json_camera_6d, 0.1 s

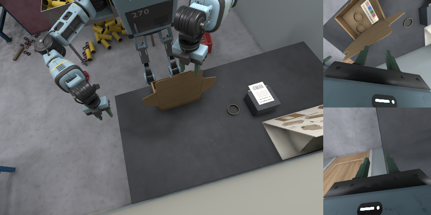R -282 43 876, 16 53 83, 96 -29 -1, 45. L 108 -143 673, 14 49 86, 86 38 -35, 47. Base. Camera 1692, -12 -41 -90
{"right": {"position": [-0.282, 0.043, 0.876], "rotation": [-0.237, -0.800, 0.551, 0.958, -0.288, -0.007], "gripper": 0.045}, "left": {"position": [0.108, -0.143, 0.673], "rotation": [0.500, -0.783, 0.371, 0.855, 0.379, -0.353], "gripper": 0.047}, "base": [0.000, 0.000, 0.000]}

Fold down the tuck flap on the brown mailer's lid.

{"right": {"position": [-0.282, 0.043, 0.875], "rotation": [-0.237, -0.799, 0.552, 0.957, -0.289, -0.007], "gripper": 0.045}, "left": {"position": [0.111, -0.132, 0.670], "rotation": [0.501, -0.780, 0.376, 0.855, 0.376, -0.359], "gripper": 0.044}, "base": [0.000, 0.000, 0.000]}
